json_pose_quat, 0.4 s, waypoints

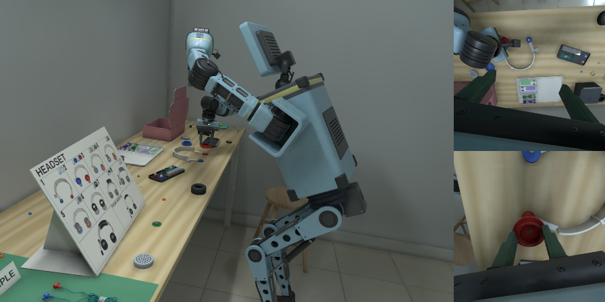R 516 -56 59, 0 1 -100, 83 55 1, 43. L 522 73 379, 0 0 -100, 0 100 0, 110. Base. Camera -296 1514 586, 38 -87 -30, -90 -43 10
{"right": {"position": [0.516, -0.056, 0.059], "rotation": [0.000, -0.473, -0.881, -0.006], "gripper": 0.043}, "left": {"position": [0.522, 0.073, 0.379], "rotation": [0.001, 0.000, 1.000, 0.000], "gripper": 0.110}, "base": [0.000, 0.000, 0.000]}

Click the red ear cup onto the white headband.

{"right": {"position": [0.510, -0.047, 0.031], "gripper": 0.033}}
